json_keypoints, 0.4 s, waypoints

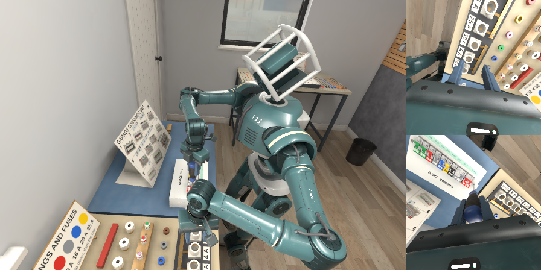R 368 114 227, 0 0 -100, -62 79 0, 29. L 392 377 196, 2 0 -100, 100 -1 2, 42. Base. Camera 473 729 847, -17 -80 -58, -98 17 6
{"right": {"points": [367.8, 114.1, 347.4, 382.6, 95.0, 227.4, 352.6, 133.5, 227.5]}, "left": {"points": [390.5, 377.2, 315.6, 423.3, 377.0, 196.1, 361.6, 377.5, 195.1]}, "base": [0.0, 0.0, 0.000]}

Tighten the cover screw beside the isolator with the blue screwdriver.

{"right": {"points": [364.9, 118.2, 344.4, 362.3, 108.4, 224.3, 367.3, 128.0, 224.4]}, "left": {"points": [390.9, 377.4, 315.5, 423.6, 377.1, 196.1, 362.0, 377.7, 195.1]}, "base": [-0.1, -0.2, 0.000]}
